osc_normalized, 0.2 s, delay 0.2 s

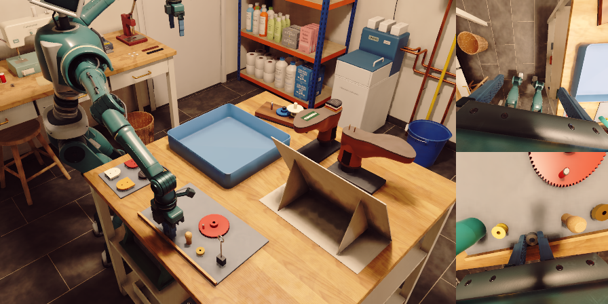R 121 -796 24, -1 0 -100, 29 -96 0, 23. L 505 35 374, 0 0 -100, 0 -100 0, 110. Base. Camera -104 -1643 985, 37 71 -60, 89 -46 0

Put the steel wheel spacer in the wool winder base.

[0.171, 0.153, 0.103, -0.003, 0.000, -0.045, 1.00, 0.000, 0.000, 0.000, 0.000, 0.000, 0.000, -1.00, 0.000, 0.000, 0.000]
